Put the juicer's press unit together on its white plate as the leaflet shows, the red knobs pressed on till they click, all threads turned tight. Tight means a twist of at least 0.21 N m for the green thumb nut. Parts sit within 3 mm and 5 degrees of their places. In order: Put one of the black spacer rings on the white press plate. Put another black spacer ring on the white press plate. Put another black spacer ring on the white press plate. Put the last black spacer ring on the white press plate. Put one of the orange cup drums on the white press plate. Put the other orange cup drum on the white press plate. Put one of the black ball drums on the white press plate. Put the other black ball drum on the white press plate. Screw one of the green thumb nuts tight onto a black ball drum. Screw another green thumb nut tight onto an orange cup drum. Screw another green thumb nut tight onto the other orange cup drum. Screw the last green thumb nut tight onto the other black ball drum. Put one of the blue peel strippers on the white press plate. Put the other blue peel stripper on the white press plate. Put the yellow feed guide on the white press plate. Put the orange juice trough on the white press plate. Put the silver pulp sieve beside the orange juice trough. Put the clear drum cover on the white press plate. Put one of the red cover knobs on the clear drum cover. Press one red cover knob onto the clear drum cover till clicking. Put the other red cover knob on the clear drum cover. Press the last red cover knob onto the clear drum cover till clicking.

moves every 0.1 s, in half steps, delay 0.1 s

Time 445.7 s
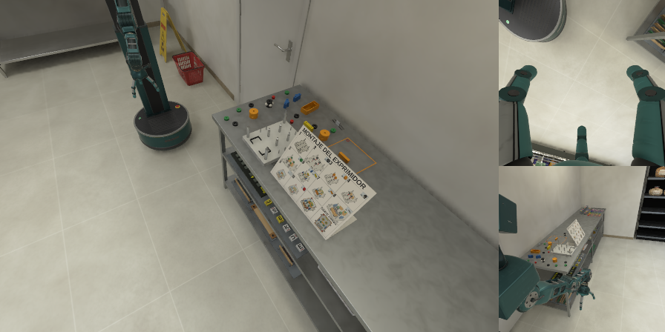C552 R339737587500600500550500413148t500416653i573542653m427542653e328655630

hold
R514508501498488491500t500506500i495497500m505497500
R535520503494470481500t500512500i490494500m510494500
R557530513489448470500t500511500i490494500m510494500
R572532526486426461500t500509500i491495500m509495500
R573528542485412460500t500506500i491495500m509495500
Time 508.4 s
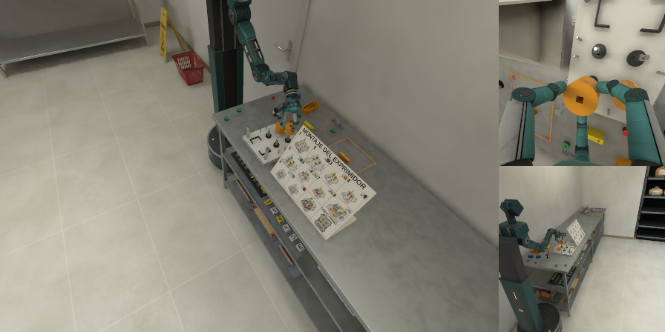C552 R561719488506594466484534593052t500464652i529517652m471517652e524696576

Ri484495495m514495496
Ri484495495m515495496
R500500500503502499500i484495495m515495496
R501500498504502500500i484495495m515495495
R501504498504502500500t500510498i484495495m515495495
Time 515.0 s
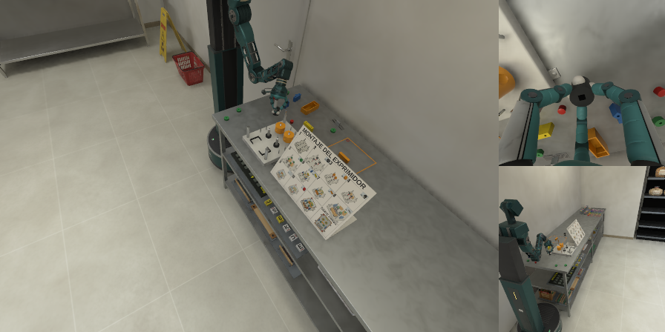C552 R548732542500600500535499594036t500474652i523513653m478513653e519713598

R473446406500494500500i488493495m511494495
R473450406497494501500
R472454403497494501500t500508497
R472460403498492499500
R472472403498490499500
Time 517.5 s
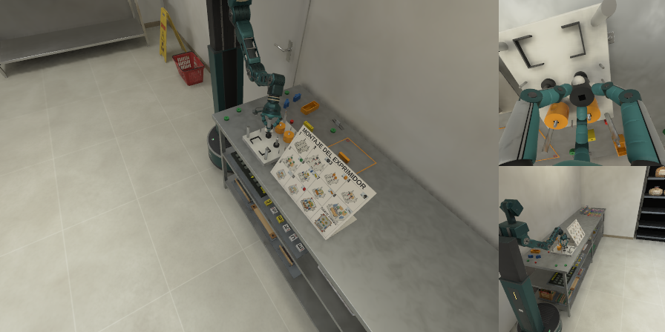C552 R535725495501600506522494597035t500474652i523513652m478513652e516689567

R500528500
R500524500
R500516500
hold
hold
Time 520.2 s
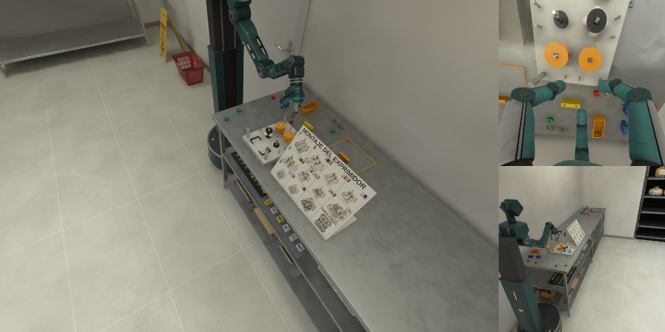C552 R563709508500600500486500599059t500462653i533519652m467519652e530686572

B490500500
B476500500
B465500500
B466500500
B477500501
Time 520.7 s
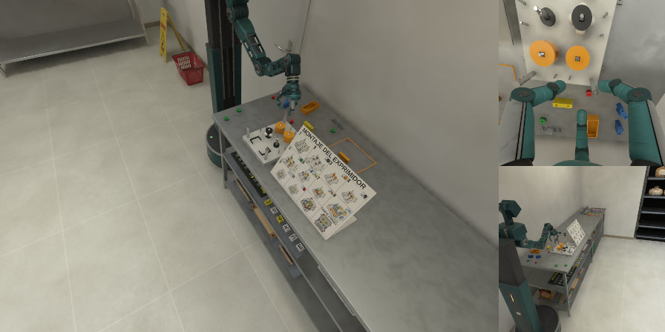C552 R558709516500600500486500599059t500462653i533519652m467519652e526686579

B492500499
B500500494
B502500487
B501500480
R493492505 B500500473
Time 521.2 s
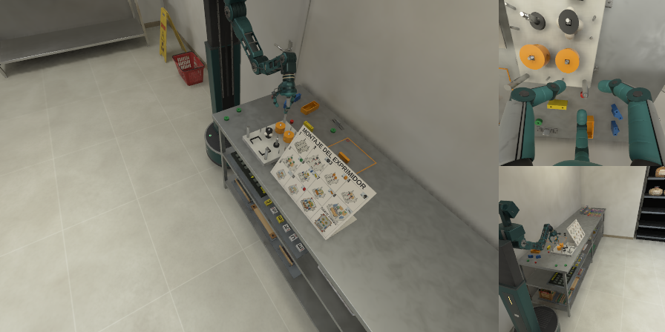C552 R553710517499600501488499599059t500462653i533519652m467519652e521687583

B500500467
B500500461
B500500455
B500500449
R498500499 B500500443
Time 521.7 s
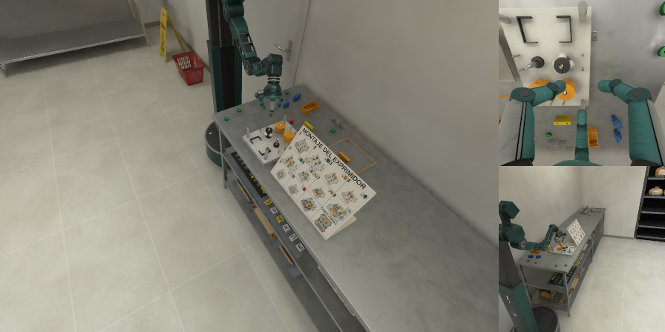C552 R532709508500600500502500600059t500462653i533519652m467519652e511686577

B500500438
B500500434
B500500430
R500502498 B500500426
B500500422
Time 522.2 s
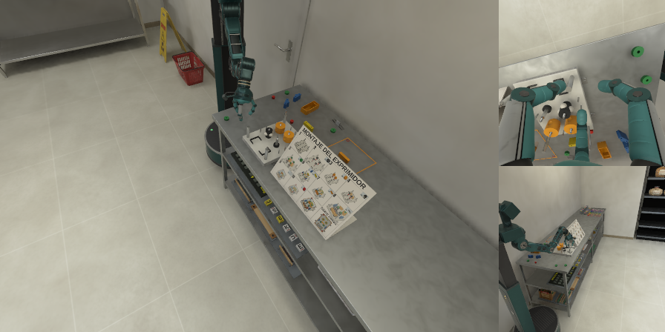C552 R494709499500600500526500597059t500462653i533519652m467519652e491686571

R498500502 B500500420
B500500417
B500500415
B500500413
R500500500 B500500412
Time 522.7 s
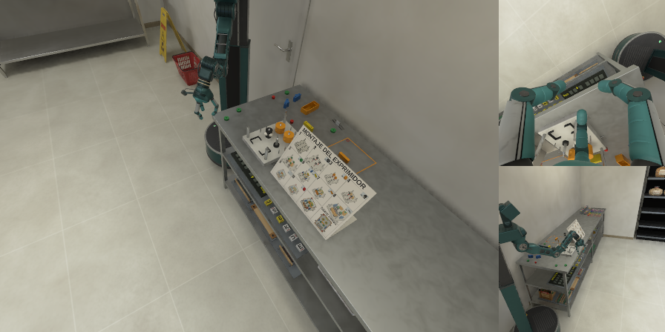C552 R444709500500600500553500585059t500462653i533519652m467519652e464686570

B500500412
B500500412
B500500413
B500500414
B500500416
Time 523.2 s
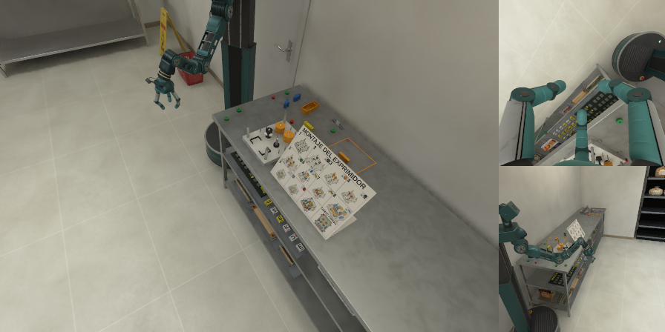C552 R395709518500600500577500563059t500462653i533519652m467519652e436686578

B500500418
B500500420
B500500424
B500500428
B500500432
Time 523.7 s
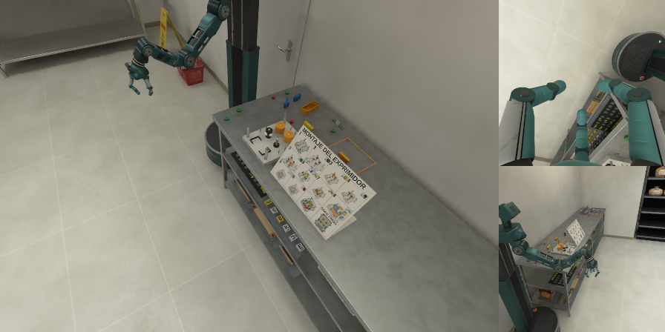C552 R357709546500600500592500538059t500462653i533519652m467519652e413686592

B500500437
R501500498 B500500442
B500500448
B500500453
B500500459
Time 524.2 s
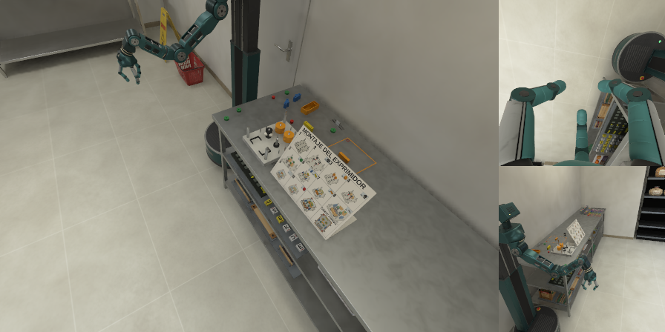C552 R335709574500600500598500517059t500462653i533519652m467519652e399686608

B500500465
R501500498 B500500472
B500500478
B500500484
R503500497 B500500491
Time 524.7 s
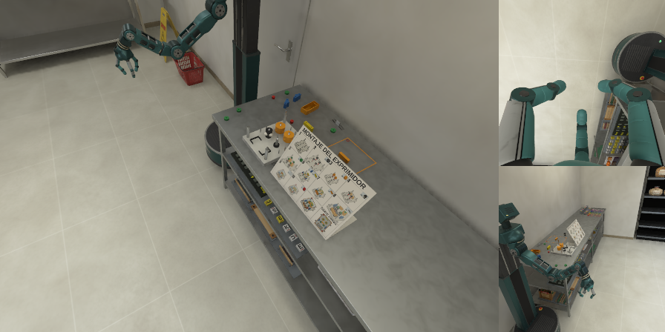C552 R327709590500600500600500506059t500462653i533519652m467519652e393686617

B504500497
R501500498 B515500498
B531500495
B545499492
B551499491
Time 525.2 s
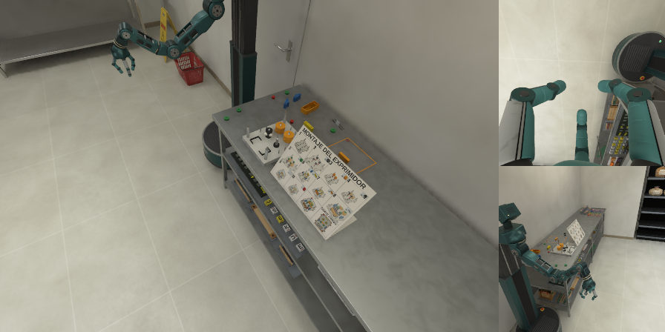C552 R319708589499600500600501504059t500462653i533519652m467519652e387686616

B550500493
B541500495
B526500495
B510500498
B503500503
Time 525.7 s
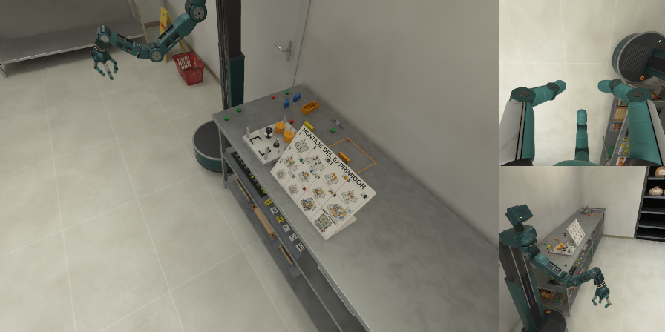C552 R296710583501600500600499502059t500462653i533519652m467519652e365686609

B506500507
B512500511
B519500515
B524500518
B529500522
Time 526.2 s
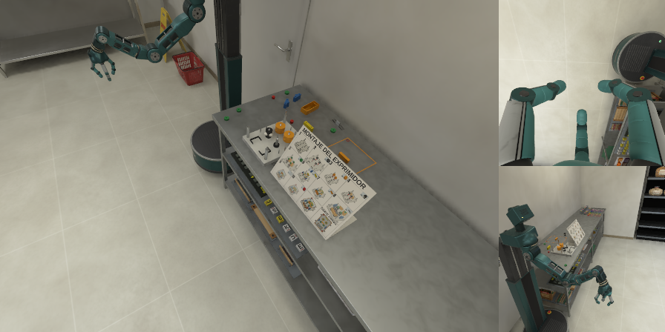C552 R295709576500600500600500505059t500462653i533519652m467519652e362686605

R503498499 B533501526
B537501530
B541501532
B546501535
B550502539
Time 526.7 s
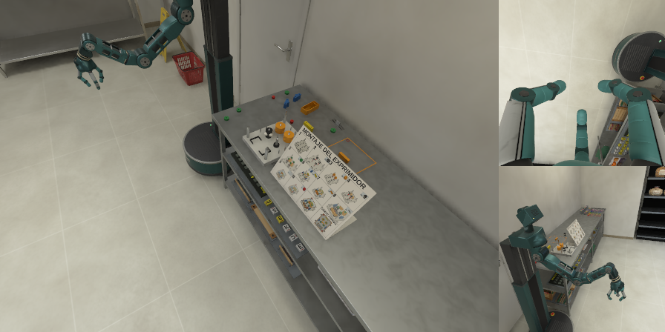C552 R286708553500600500599500516059t500462653i533519652m467519652e351686589

B554502542
B557502544
B560503546
B563503549
B566503550
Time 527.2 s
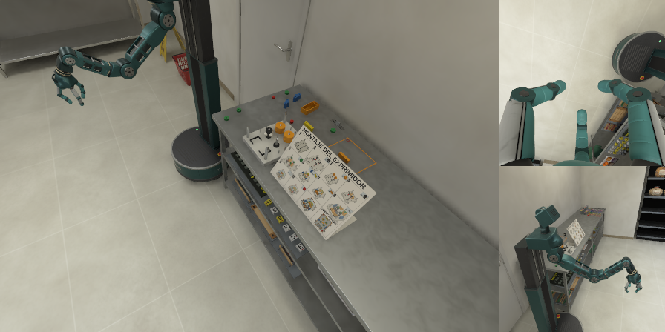C552 R278709514500600500595500532059t500462653i533519652m467519652e336686561

R500502497 B569503551
B571504555
B573504556
B574504556
B575504556
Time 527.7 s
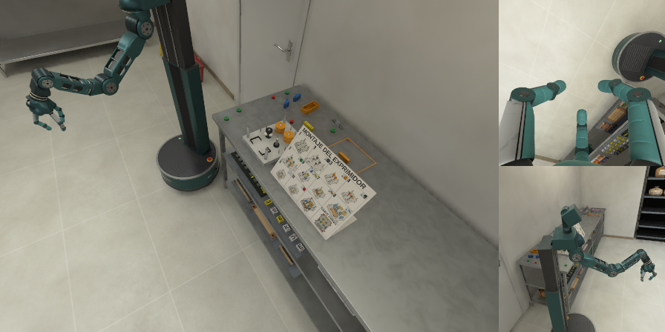C552 R275709464500600500587500550059t500462653i533519652m467519652e323686523

B576504558
B577505559
B578505559
R503500498 B578505559
B577504557
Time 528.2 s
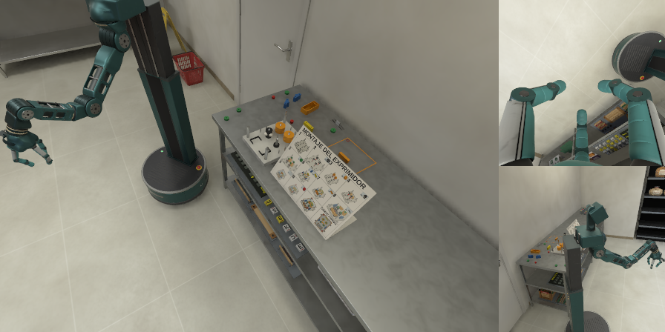C552 R284709411500600500574500567059t500462653i533519652m467519652e318686479

B576505557
B575504556
B574504555
B572504554
B570504554
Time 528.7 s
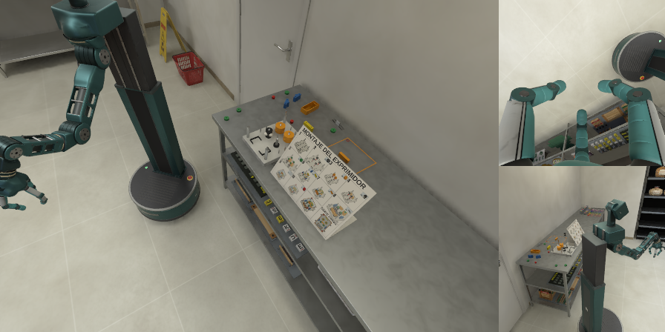C552 R303709362500600500558500581059t500462653i533519652m467519652e323686435

B568504551
B566504549
B562504547
R500498502 B559503544
B556503540
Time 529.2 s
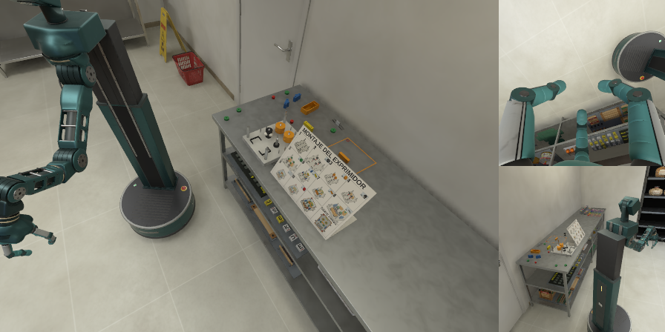C552 R330709323500600500541500591059t500462653i533519652m467519652e335686398

B553503538
B548502535
B544502531
B540502528
B536502525
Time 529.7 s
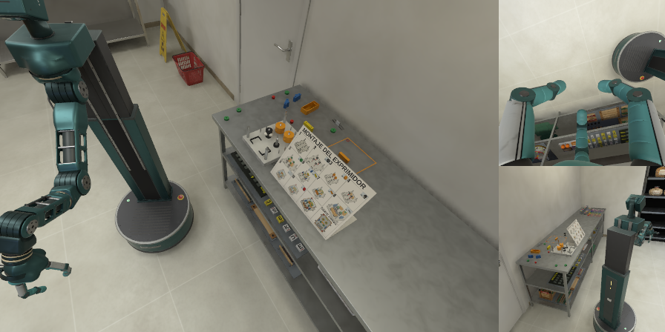C552 R354709298500600500528500596059t500462653i533519652m467519652e349686372

R498498502 B531501519
B527501514
R496498502 B522501512
B517501509
B512500506
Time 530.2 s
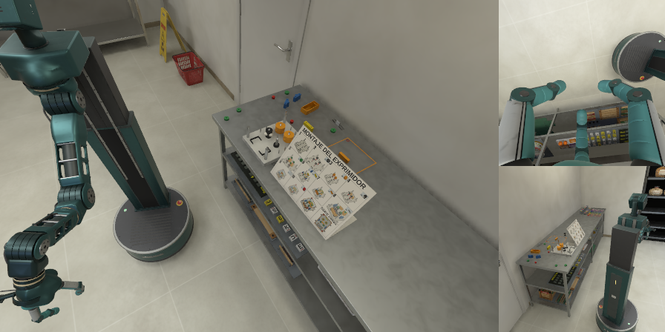C552 R368709285500600500521500598059t500462653i533519652m467519652e358686357

B507500503
B503500502
B503500504
B507500508
B513501512
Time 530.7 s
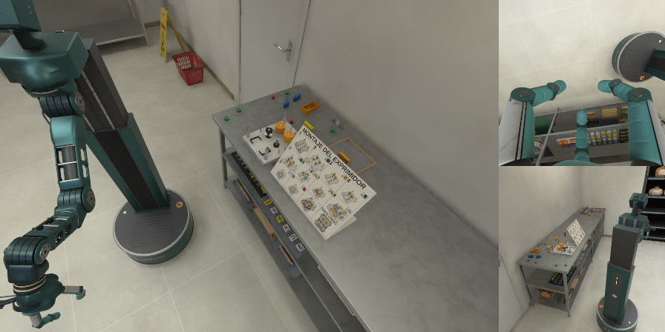C552 R370708282500600500519500598059t500462653i533519652m467519652e360686354

B518501514
B523501515
B528501516
B533501519
B537501521
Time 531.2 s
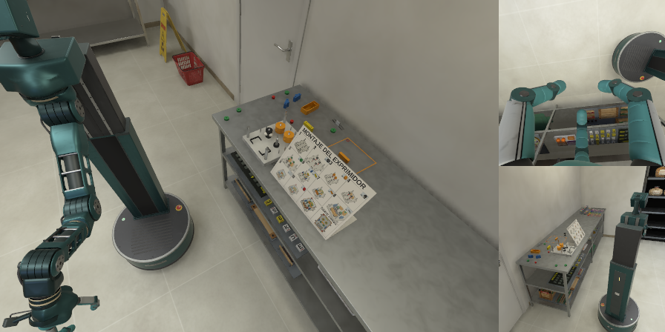C552 R385709274500600500512500599059t500462653i533519652m467519652e368686345

R502502499 B541501525
B545501529
B549501533
B553501536
R503500499 B557501540
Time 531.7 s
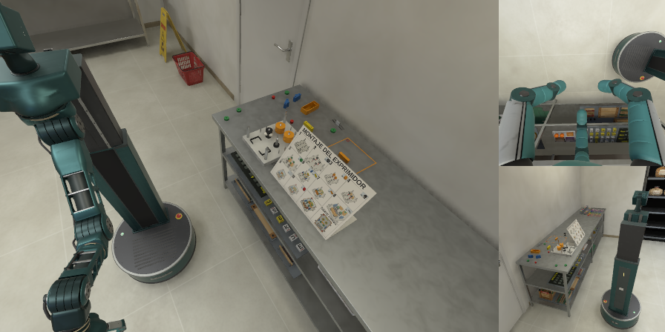C552 R410709258500600500500500600059t500462653i533519652m467519652e385686328

B560502543
B563502547
B566502549
B568503551
R502500501 B570503554
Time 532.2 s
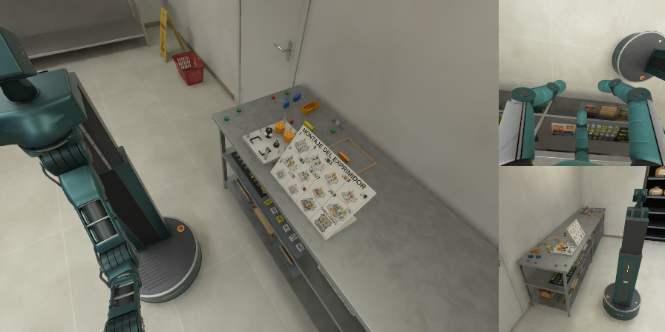C552 R450709240500600500484500599059t500462653i533519652m467519652e412686306

B572503554
B574503555
B576504558
B576504559
B577504558
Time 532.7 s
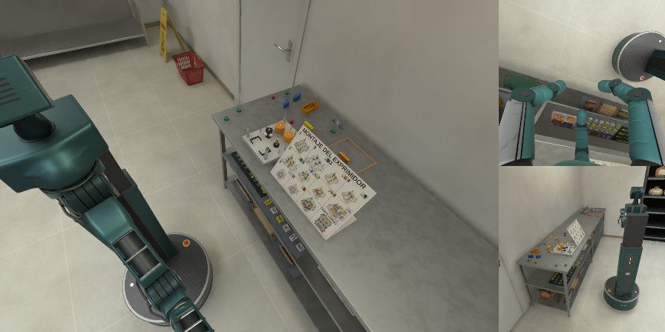C552 R500709230500600500464500593059t500462653i533519652m467519652e449686286

B577504558
R500500503 B577505559
B577505558
B576504556
B575504554
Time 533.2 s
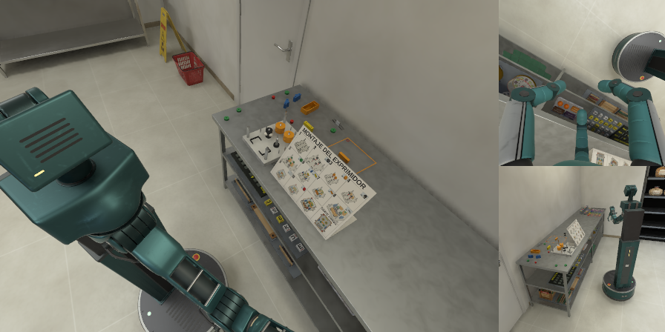C552 R554709231500600500444500583059t500462653i533519652m467519652e493686275

B574504555
B572504554
B570504552
B568504551
B566504548
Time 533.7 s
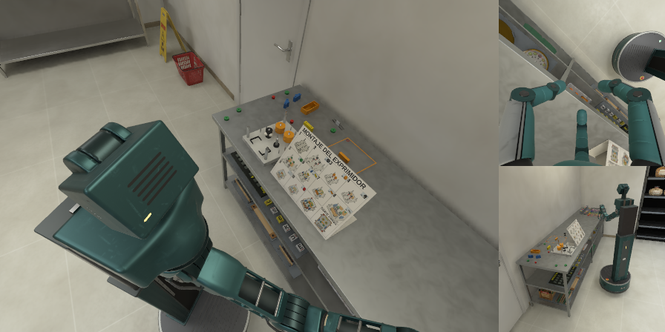C552 R604709242500600500429500570059t500462653i533519652m467519652e535686272

B563503545
B559503541
B556503539
B552502537
R498498501 B548502533
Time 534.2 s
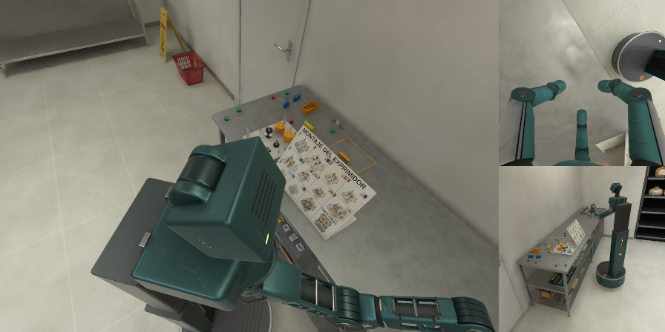C552 R643709259500600500418500557059t500462653i533519652m467519652e570686278

B544502530
B541501527
B536501522
B531501520
B527501517
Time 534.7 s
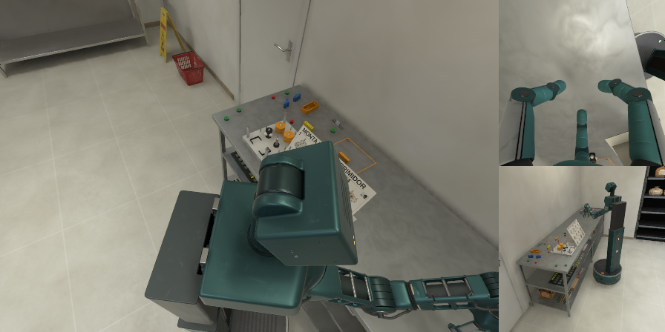C552 R667709274500600500412500547059t500462653i533519652m467519652e594686284

R496498499 B522500512
B517500509
B512500507
B507500506
B503500506
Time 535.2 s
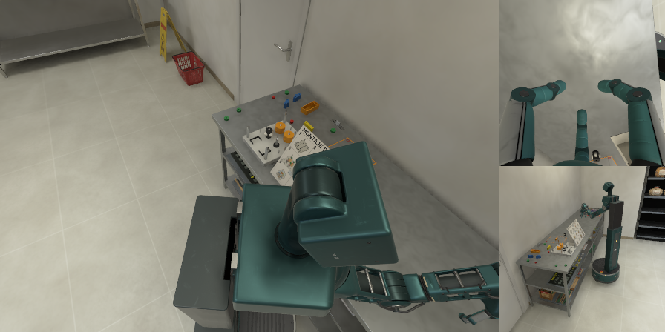C552 R677709280500600500410500543059t500462653i533519652m467519652e605686288

B500500516
B500500531
R500498504 B500500540
B500500534
B500500517
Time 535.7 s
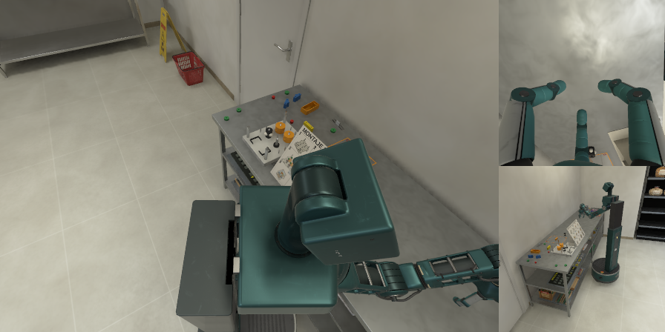C552 R678709294500600500407500536059t500462653i533519652m467519652e606686294

R500500496
hold
hold
hold
hold
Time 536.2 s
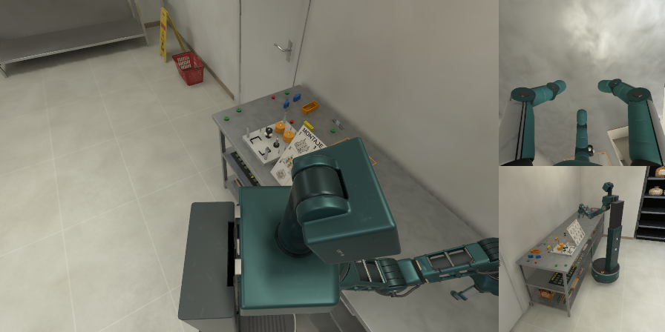C552 R678709296500600500406500534059t500462653i533519652m467519652e606686297

hold
hold
hold
E503499
E519497
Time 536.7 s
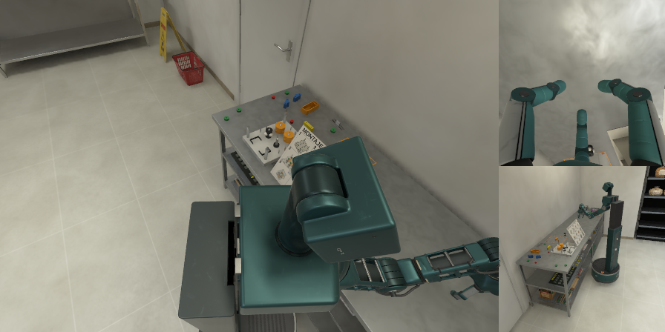C552 R678709296500600500406500534059t500462653i533519652m467519652e606686297

E548493
E582489
E613484
E635481
E644480
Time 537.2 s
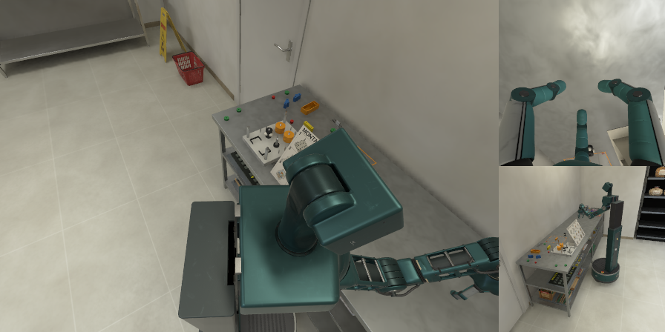C552 R678709296500600500406500534059t500462653i533519652m467519652e606686297

E638481
E618484
E587488
hold
hold
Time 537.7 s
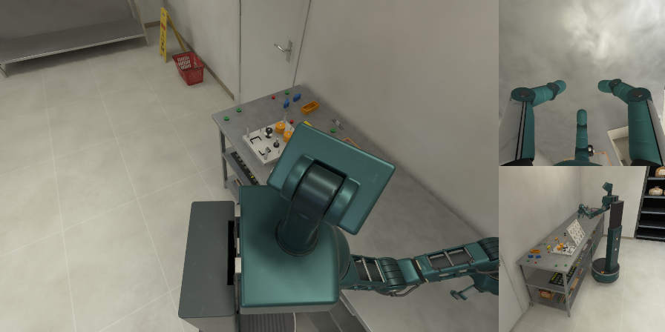C552 R678709296500600500406500534059t500462653i533519652m467519652e606686297

hold
hold
hold
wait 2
B502500500
B512500500
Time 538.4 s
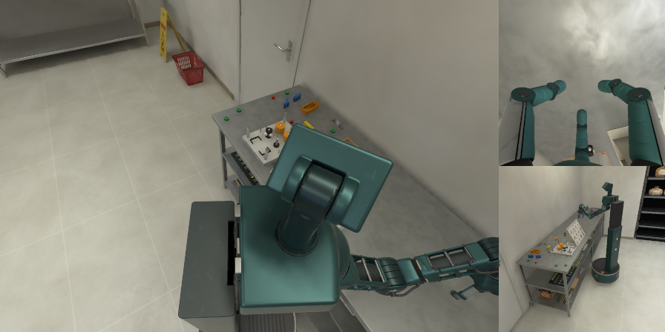C552 R678709296500600500406500534059t500462653i533519652m467519652e606686297

B524500500
B530500499
B524500497
hold
hold
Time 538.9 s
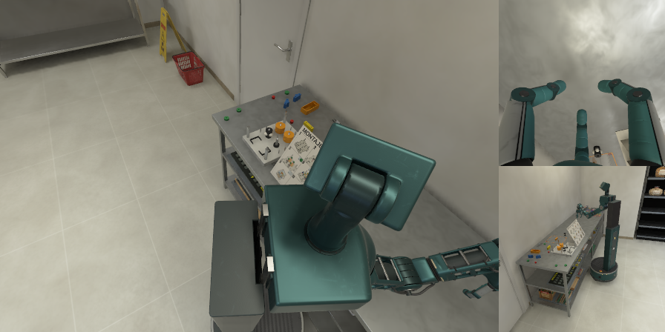C552 R691710297499600500406499534059t500462653i533519652m467519652e616686298

hold
hold
hold
hold
hold
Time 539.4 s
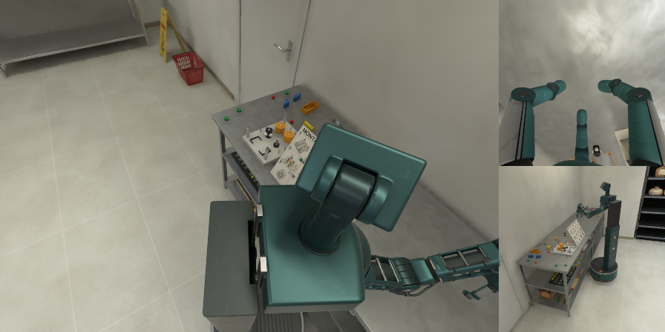C552 R688709296500600500406500534059t500462653i533519652m467519652e616686297

hold
hold
R501502530512506497500
R510510561527514498500
R516512590540522497500
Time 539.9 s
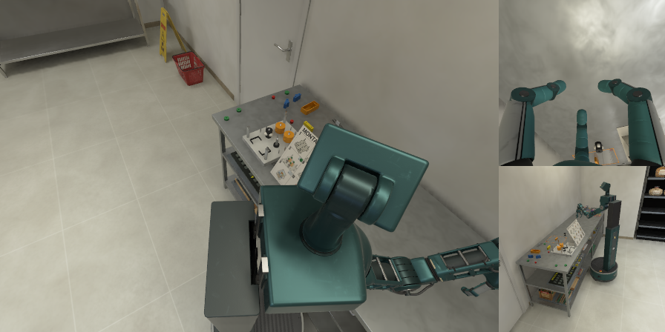C552 R689709301501600506407499537059t500462653i533519652m467519652e617686298

R514508608550528499500
R510502617556532500500
R508494620558532503500
R508488620560536507500
R510484619561538513500
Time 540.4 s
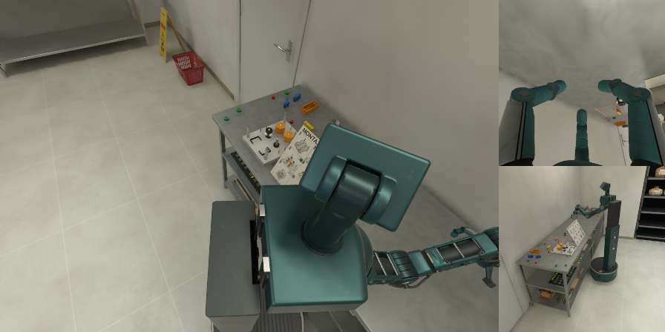C552 R692709331507587549420476555059t500462653i533519652m467519652e616686302

R511478618564542518500
R510472617565546524500
R508466613568550532500
R509464611571554537500
R510466601568556546500
